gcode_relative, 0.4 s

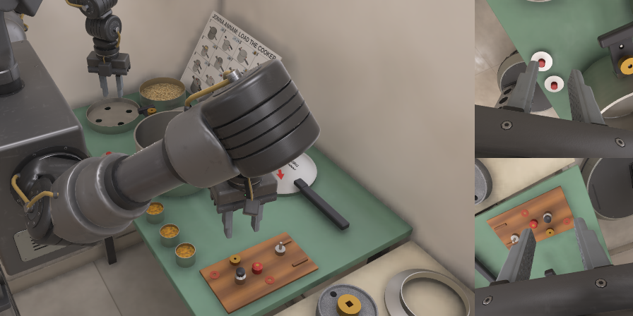R 360 -299 293, 0 0 -100, -98 20 0, 44. L 366 432 197, 0 0 -100, 80 -60 0, 33. Base. Camera -13 -851 988, 42 66 -62, 85 -52 3

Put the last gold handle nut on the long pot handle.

T1 G91 G1 X7.9 Y14.3 Z-21.3 A-0.1 B0.0 C22.2 S35.2
T2 G91 G1 X16.4 Y-9.7 Z1.0 A-0.1 B-0.1 C20.4 S36.5
